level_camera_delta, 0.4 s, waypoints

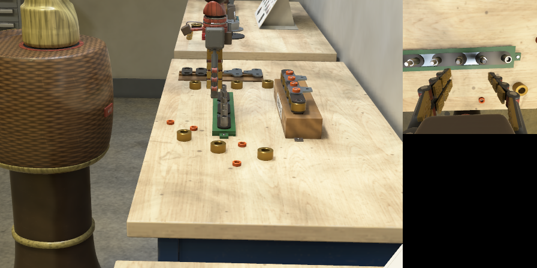R 44 523 1842, 1 100 1, -2 1 -100, 81. Base. Camera 623, 0 34 94, 100 -1 0

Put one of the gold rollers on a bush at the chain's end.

R424519353499500501474 B500500500
